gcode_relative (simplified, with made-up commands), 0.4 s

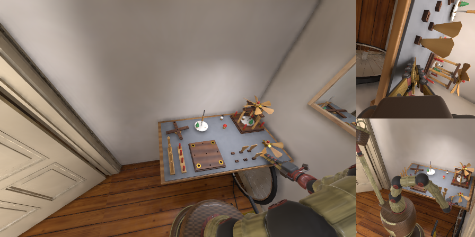R 449 -424 46, 84 19 -50, 39 43 81, 2. Base. Camera 54 187 826, 69 2 -72, 2 -100 0

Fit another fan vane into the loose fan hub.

G91 G1 X11.4 Y-10.2 Z-2.8 A0.0 B-0.2 C-0.3 S0.3
